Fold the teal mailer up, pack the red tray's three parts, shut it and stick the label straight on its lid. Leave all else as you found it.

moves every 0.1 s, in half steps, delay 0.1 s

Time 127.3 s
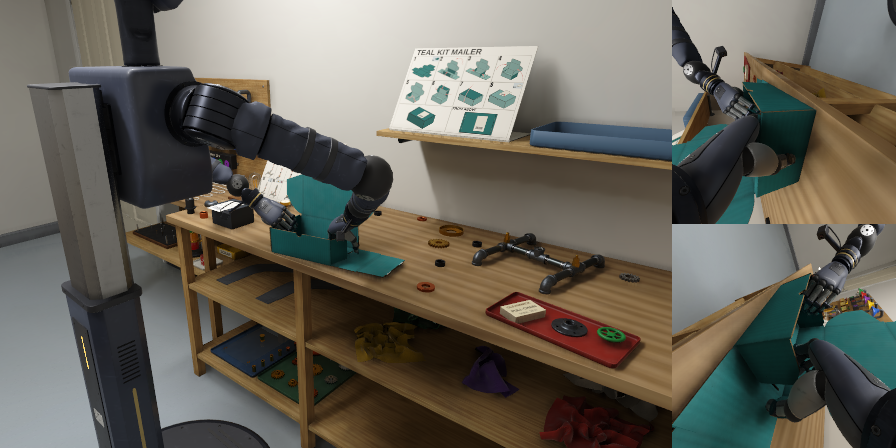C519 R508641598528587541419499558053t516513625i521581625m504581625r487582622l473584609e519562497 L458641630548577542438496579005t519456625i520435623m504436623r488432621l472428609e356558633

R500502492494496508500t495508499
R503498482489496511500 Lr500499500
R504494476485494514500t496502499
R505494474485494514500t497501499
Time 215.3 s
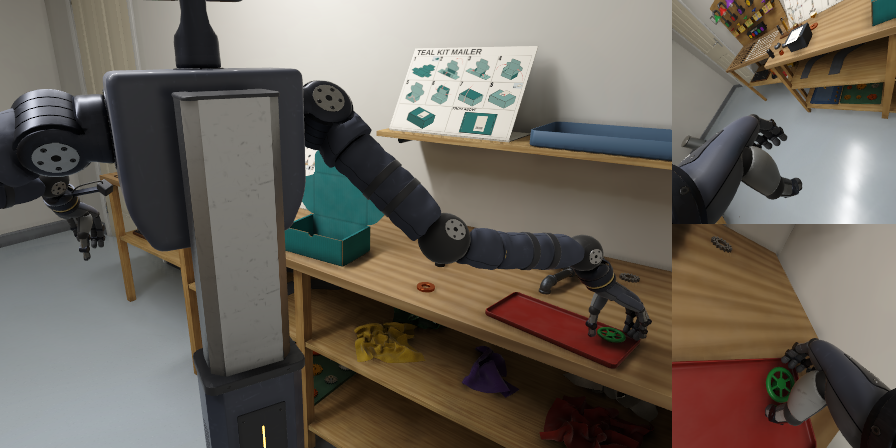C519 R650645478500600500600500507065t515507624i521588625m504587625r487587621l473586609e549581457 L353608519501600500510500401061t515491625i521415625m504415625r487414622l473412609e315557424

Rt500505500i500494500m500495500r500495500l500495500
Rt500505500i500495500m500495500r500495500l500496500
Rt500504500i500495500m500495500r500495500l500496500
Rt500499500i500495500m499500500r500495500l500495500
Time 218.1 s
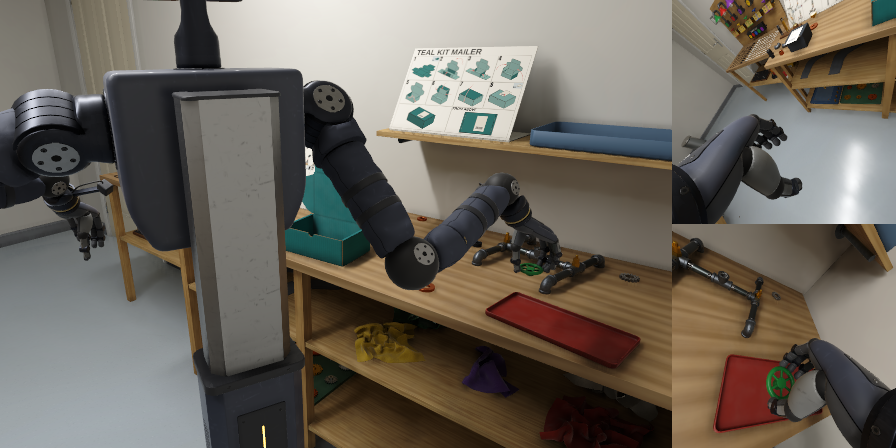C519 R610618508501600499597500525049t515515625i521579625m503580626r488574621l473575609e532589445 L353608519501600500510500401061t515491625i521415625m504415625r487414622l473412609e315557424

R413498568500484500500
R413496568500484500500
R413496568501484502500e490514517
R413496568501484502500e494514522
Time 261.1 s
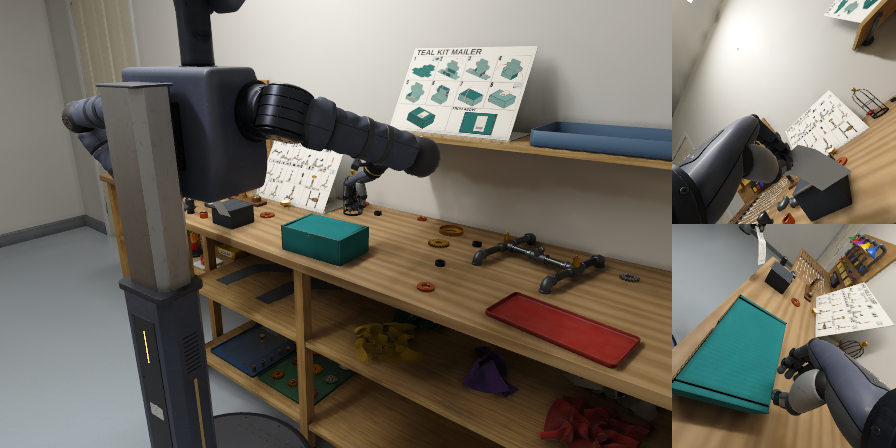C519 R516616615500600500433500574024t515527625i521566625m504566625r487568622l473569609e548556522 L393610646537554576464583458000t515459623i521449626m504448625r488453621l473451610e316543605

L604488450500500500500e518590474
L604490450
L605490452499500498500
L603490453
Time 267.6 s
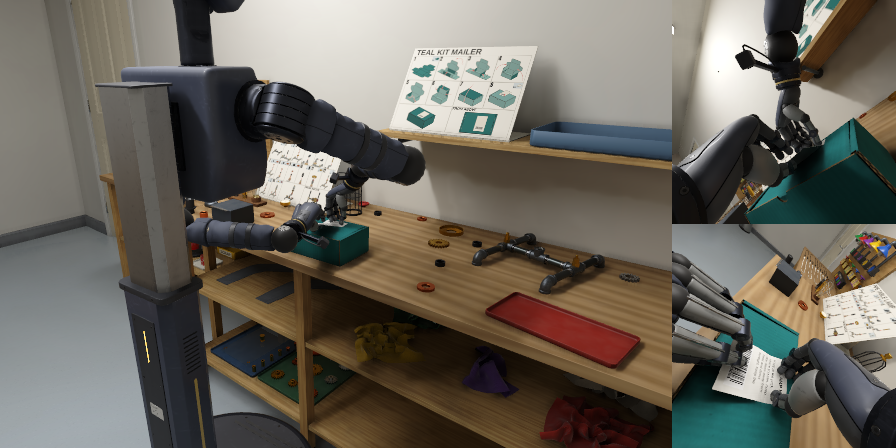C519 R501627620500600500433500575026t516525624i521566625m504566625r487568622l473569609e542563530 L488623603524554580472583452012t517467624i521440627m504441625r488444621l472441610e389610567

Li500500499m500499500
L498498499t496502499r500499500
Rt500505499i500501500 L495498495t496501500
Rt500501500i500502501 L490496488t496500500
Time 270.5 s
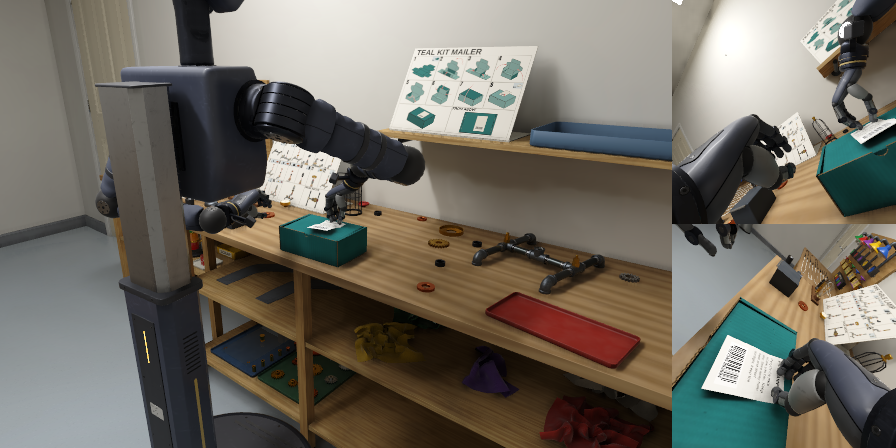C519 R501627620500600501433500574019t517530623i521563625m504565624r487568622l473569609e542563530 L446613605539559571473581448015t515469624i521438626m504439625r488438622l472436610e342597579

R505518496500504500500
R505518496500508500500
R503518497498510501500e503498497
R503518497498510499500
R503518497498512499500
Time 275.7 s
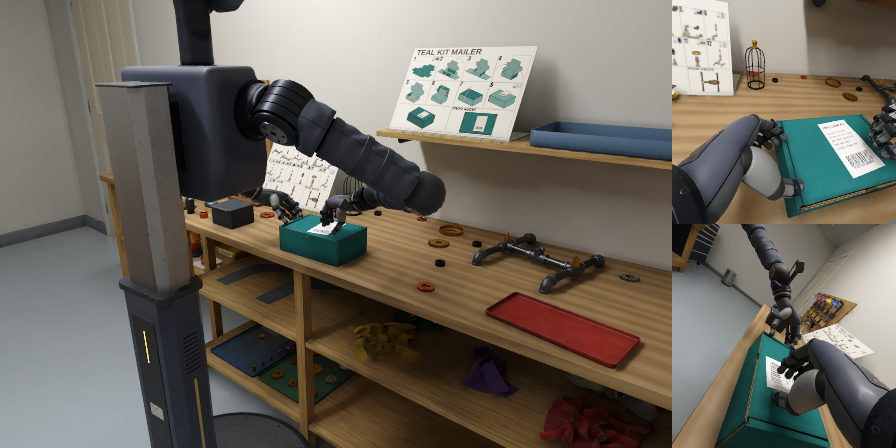C519 R496624597472591530437459566025t515526625i521567625m504566625r487568622l473569609e546570495 L464628630556573461445498416063t518492624i522415625m503414625r487414622l473413609e346572619

L500474494i499502500m501501500
L515462496506502498500t498501500i500499500
L536466496514502498500t499505500i500497500m500499500
L563474497520506498500e548526509
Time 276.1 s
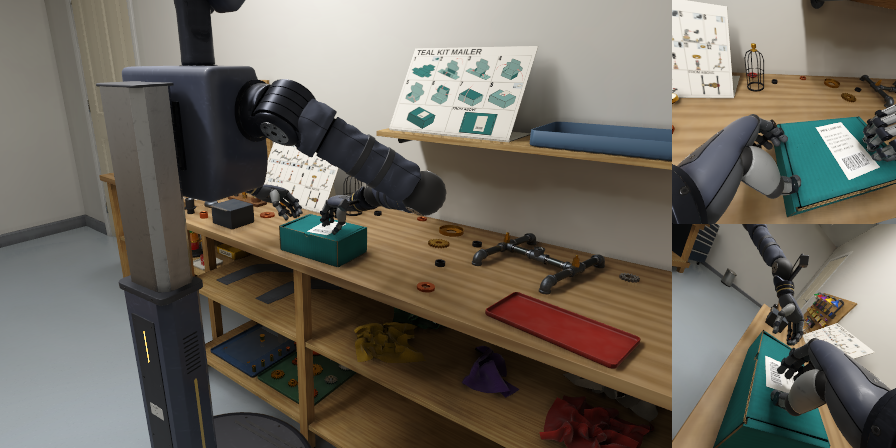C519 R496624597472591530437459566025t515526625i521567625m504566625r487568622l473569609e546570495 L464625630555574461445497417056t515487625i521418625m504416625r487414622l473413609e346571620

L589484500528508496500t500503500e573538509
R502500501 L602490503534510495500
L606490500536510494500
L599494497534508495500
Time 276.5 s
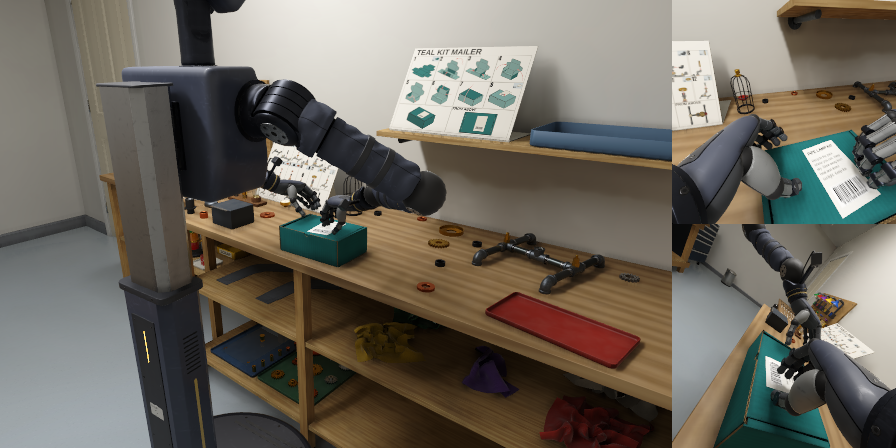C519 R496624597472591530437459566025t515526625i521567625m504566625r487568622l473569609e546570495 L482620630555579473440515421062t515491625i521415625m504415625r487414622l473413609e360579621

L588500496528506496500
L571510495518504497500
L552520494508502498500
L532524495504500499500
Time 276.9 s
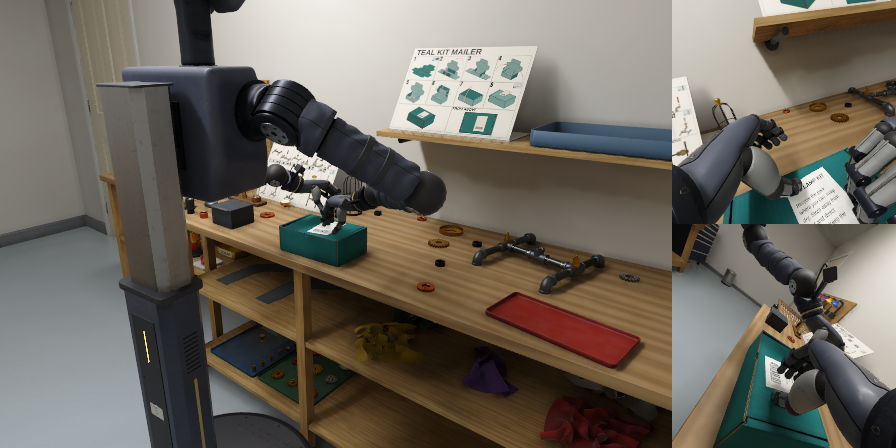C519 R496624597472591530437459566025t515526625i521567625m504566625r487568622l473569609e546570495 L501620630556582487437532429062t515491625i521415625m504415625r487414622l473413609e377586619

L514524498
L502520499
L498518499
L500520500
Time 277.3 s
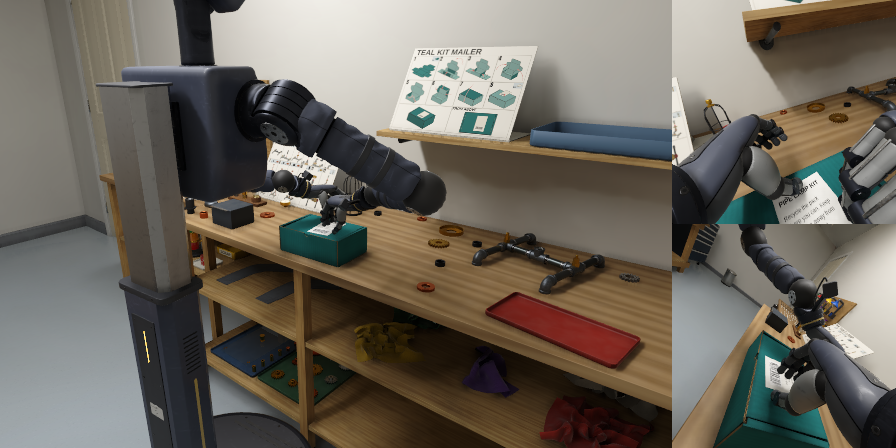C519 R496624597472591530437459566025t515526625i521567625m504566625r487568622l473569609e546570495 L505623630557582488437533430061t516491625i521415625m504415625r487414622l473413609e382588617

Lt497502500
Lt496503500
Lt495504500
Lt494505500
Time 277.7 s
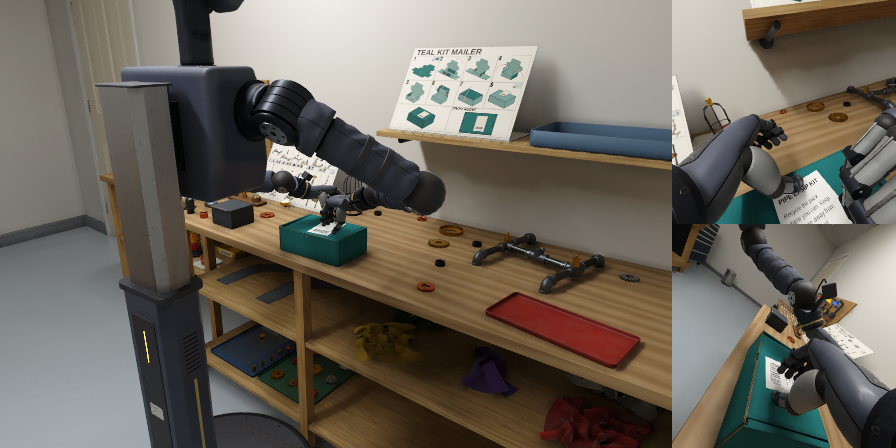C519 R496624597472591530437459566025t515526625i521567625m504566625r487568622l473569609e546570495 L505624630556582487437533430059t519488624i521415625m504415625r487414622l473413609e382588617

R499498504 Lt493506500
R494496508 Lt492507499
R487494514500498500500 Lt492508499
R479494522 Lt491508499
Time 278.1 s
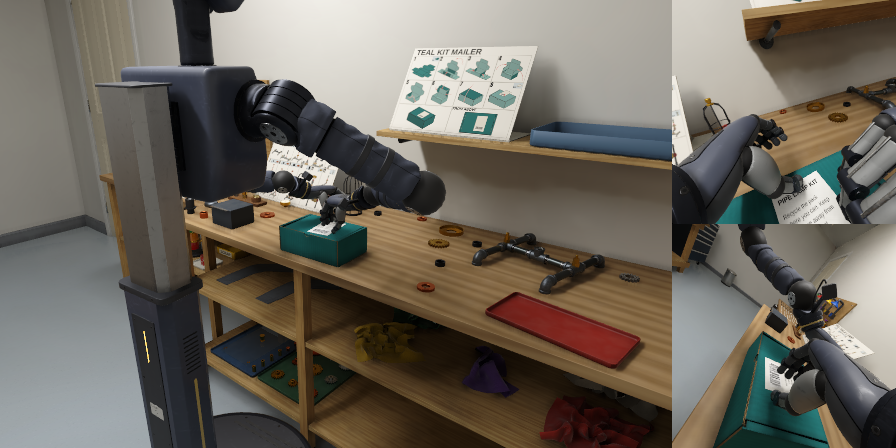C519 R495624597472591530437459566025t515526625i521567625m504566625r487568622l473569609e546570496 L505624630557581487437533430059t518488624i521415625m504415625r487414622l473413609e382588617

R474498526 Lt491508500
R472504526 Lt491509500
R479512520 Lt490509500
R487518514
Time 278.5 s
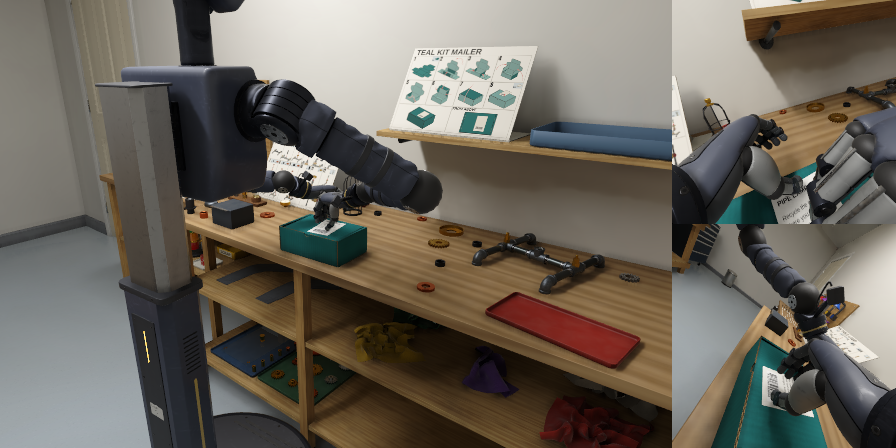C519 R490623602472591530436459565025t515526625i521567625m504566625r487568622l473569609e545571501 L505624630557581487437533430059t517489624i521415625m504415625r487414622l473413609e382589617

R492520508 Lt490510499
R491514507 Lt489510498
R491512507e499502511 Lt489511498
R488512510e497502513 Le498502499
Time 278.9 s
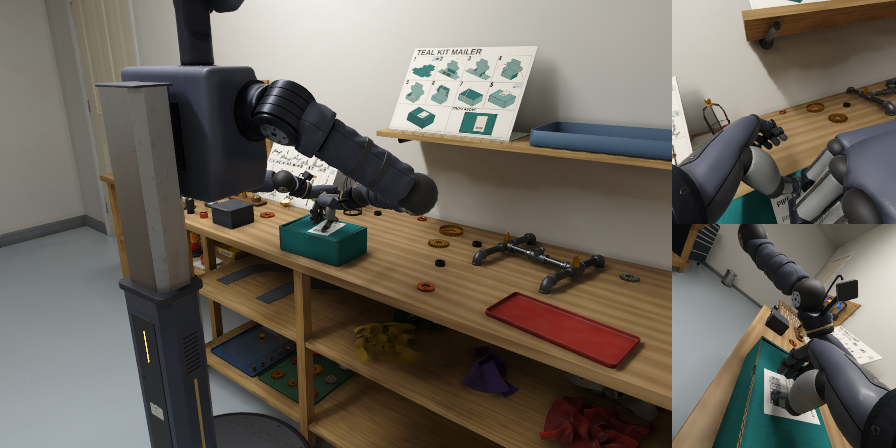C519 R488625604472591530436459565024t515527624i521567625m504566625r487568622l473569609e544573504 L505624629557581487437533430059t516489625i521415625m504415625r487414622l473413609e382589617

R487512512499498502500 Lt490512498
R485514513 Lt491513499
Rt501504499
Rt501506499 Lt491513499
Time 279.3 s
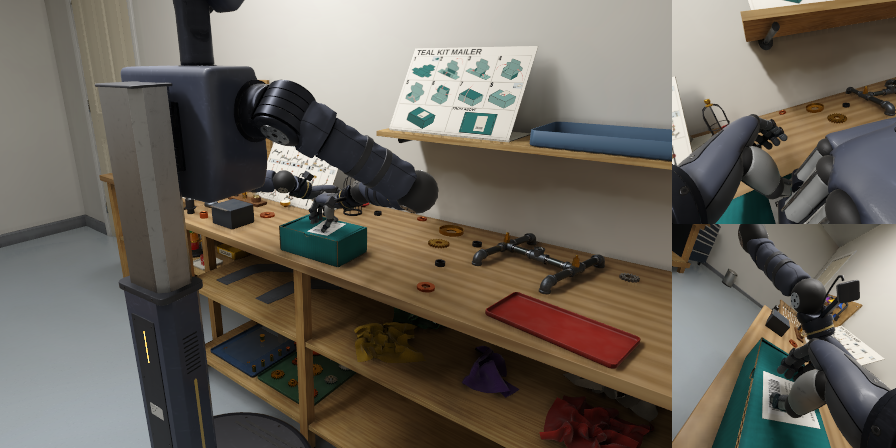C519 R487625605472592529436460565030t514522625i521567625m504566625r487568622l473569609e544572506 L506624629557581487437533430060t515489624i521415625m504415625r487414622l473413609e382588617

Rt501508499 Lt491514498
Rt501509499
Rt501510499 Lt491515498
R491514505t501511499 L495516504t492514498
R493512504t501512499 L495510504
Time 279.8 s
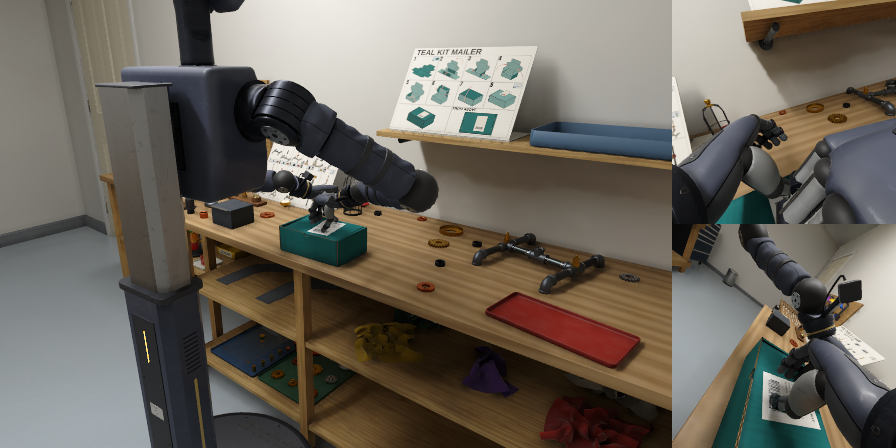C519 R487625605473592529436460566030t515522625i521567625m504566625r487568622l473569609e544572506 L506623629557581488437533430060t514490624i521415625m504415625r487414622l473413609e382588617

R499506502t501510499 L495500504
R507498496 L496488501t495511498
R514488492t500499500 L491476505t497507499
R513478488499502498500t499494501 L481468507t501499500
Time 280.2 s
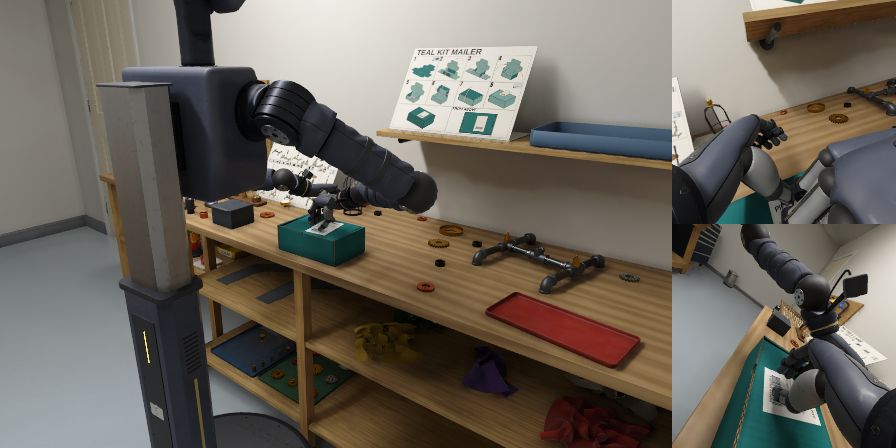C519 R487626605472592528436460565018t516533624i521567625m504566625r487568622l473569609e544573505 L505622630556582488437532429070t509500623i521415625m504415625r487414622l473413609e382587618

R509476489494502493500 L465470516t506492502
R503484497486502487500 L445476528t506491502
R498494501480502481500t500498500 L434478537t505493501
R497500503475502476500 L426480539e429456522
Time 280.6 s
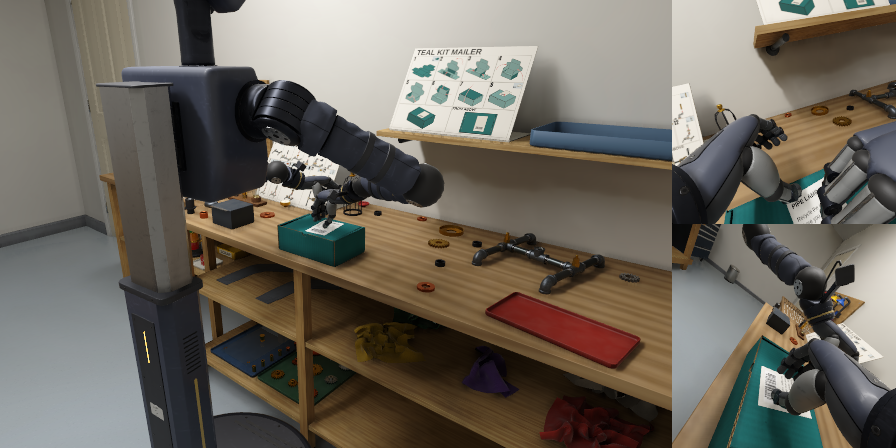C519 R489622603476594525435466568024t515528625i521567625m504566625r487568622l473569609e547567505 L498616633556582488437533430066t513496624i521415625m504415625r487414622l473413609e375583621

R495502504472502475500 L422480534t501498500
R497504503472502475500 L420480526501500502500
R495512504478502479500e493486550 L417482515503498503500
R490522507488502487500e490496538 L412484504505498505500
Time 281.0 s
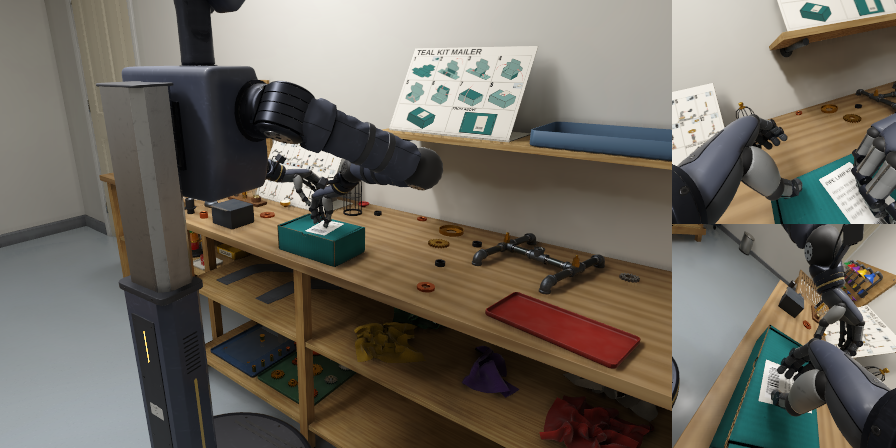C519 R489622603494600506432491573025t515527624i521567625m504566625r487568622l473569609e548561516 L482612640556582488437533430062t515492624i521415625m504415625r487414622l473413609e359574624

R490530507495502495500 L406486491507498509500
R494530502 L401486480509496510500
R499524498 L399488472510494512500
L396490471510496512500
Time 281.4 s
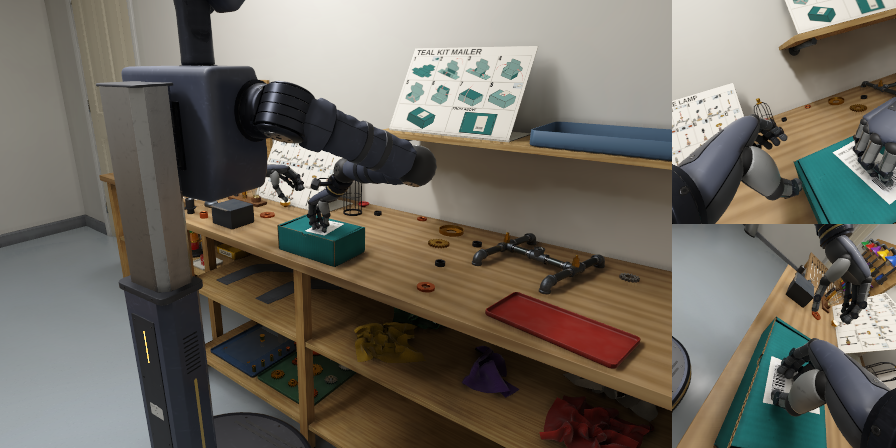C519 R487627604500600500433500574025t515526624i521566625m504566625r487568622l473569609e546562521 L462608639552585494437533430062t515492624i521415625m504415625r487414622l473413609e341566621

R499512498 L399490472510496512500
R499508498 L404492475510496512500
R502498501m500501501 L426494479507496510500
R505484505i500501500 L457496487
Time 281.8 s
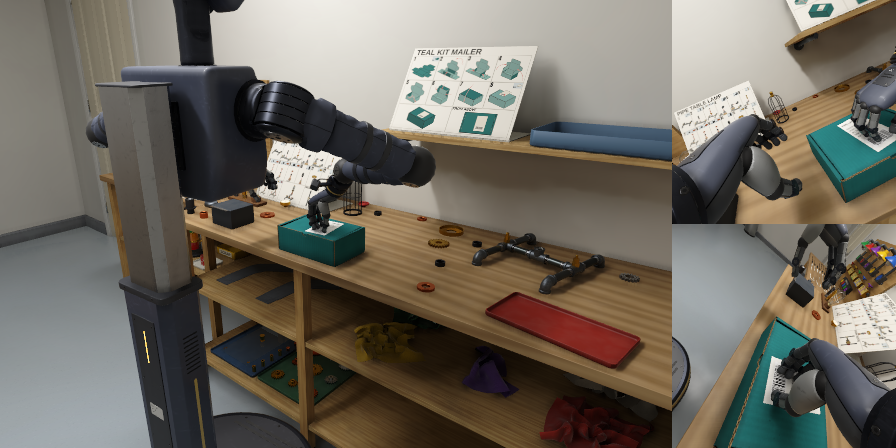C519 R487627604500600500433500574025t515526624i521566625m504566625r487568622l473569609e546562521 L440606633545589502437533430062t515492624i521415625m504415625r487414622l473413609e325551614

R515478517 L482498495
R525486530 L496500499501500502500
R526502534
R518516526
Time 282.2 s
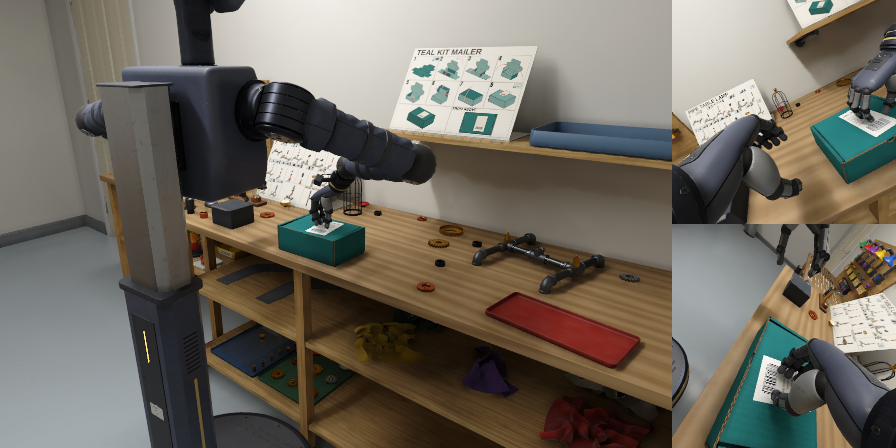C519 R490624607500600500433500574026t515527624i521567625m504567626r487568622l473569609e546560523 L434605631542591505437533430062t515492624i521415625m504415625r487414622l473413609e321544612

R511522516
R505522505
R502516499m500501500
R501516498499500498500
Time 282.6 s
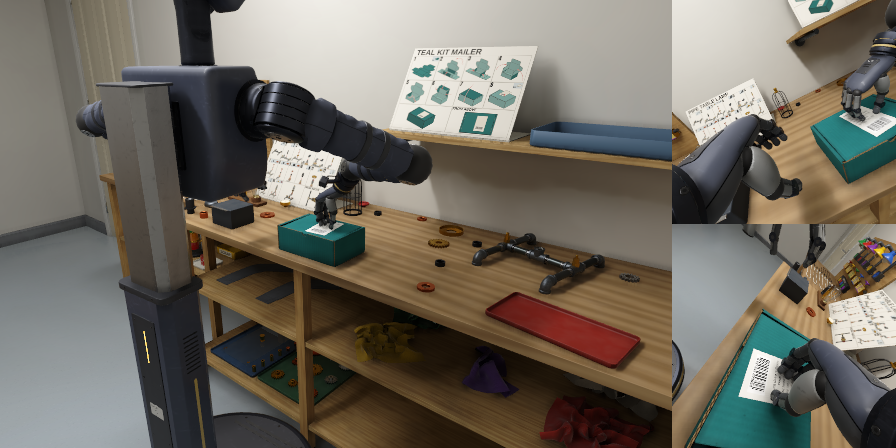C519 R493627611499600500433499574025t515526624i521567625m504566625r487568622l473569609e545562525 L434605631542591505437533430062t515492624i521415625m504415625r487414622l473413609e322545613

R502512499
R502504499
R503492497
R503482497t499501500i500499500m499501501
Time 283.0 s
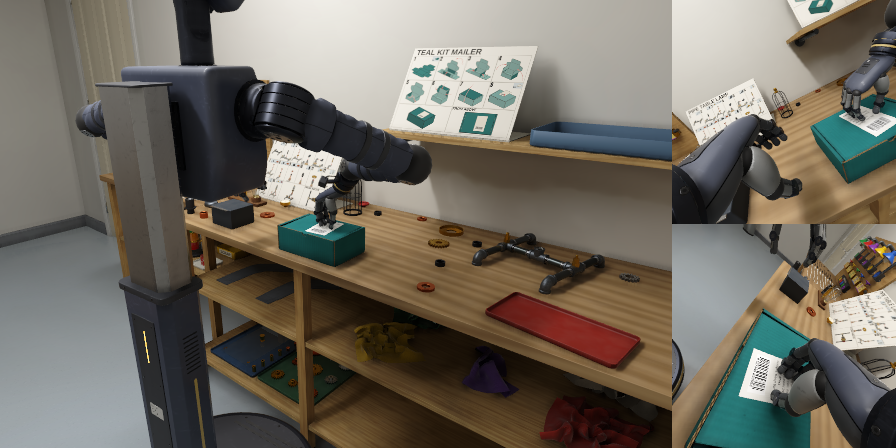C519 R493627611500600500433500574025t515526624i521567625m504566625r487568622l473569609e545561525 L434606631542591505437533430062t515492624i521415625m504415625r487414622l473413609e322545613

R500480500
R498488499
hold
Rt500499500m501499499
